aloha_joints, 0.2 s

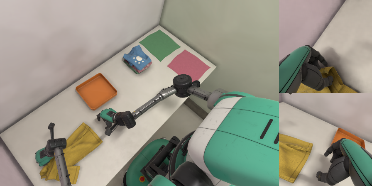R joints 63 13 -86 96 18 -71 95, 473 137 98, 7 30 -95, 100 -1 7, 29, tips 15 16 124, 15 78 125, 7 43 74, -10 40 66, -22 39 60. L joints 51 51 -59 74 30 -76 92, 556 435 24, -2 -4 -100, -42 -91 5, 19, tips 15 -23 124, 15 -70 126, 7 -44 74, -10 -40 66, -21 -39 60. Torso joints 278. Base. Camera 204 251 992, 26 -39 -88, -72 -69 10
[0.885, 0.886, -1.030, 1.299, 0.532, -1.333, 1.605, 0.19, 0.015, -0.023, 0.124, 0.015, -0.070, 0.126, 0.007, -0.044, 0.074, -0.010, -0.040, 0.066, -0.021, -0.039, 0.060, 1.108, 0.221, -1.500, 1.677, 0.313, -1.246, 1.661, 0.30, 0.015, 0.016, 0.124, 0.015, 0.078, 0.125, 0.007, 0.043, 0.074, -0.010, 0.040, 0.066, -0.022, 0.039, 0.060, 0.278, 0.000, 0.000, 0.000]

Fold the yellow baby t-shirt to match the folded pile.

[0.880, 0.877, -1.030, 1.284, 0.530, -1.323, 1.607, 0.19, 0.014, -0.023, 0.124, 0.015, -0.070, 0.126, 0.007, -0.044, 0.074, -0.010, -0.040, 0.065, -0.021, -0.039, 0.060, 1.108, 0.221, -1.500, 1.678, 0.313, -1.246, 1.661, 0.30, 0.015, 0.016, 0.124, 0.015, 0.077, 0.126, 0.007, 0.043, 0.074, -0.010, 0.040, 0.065, -0.021, 0.039, 0.059, 0.278, 0.000, 0.000, 0.000]
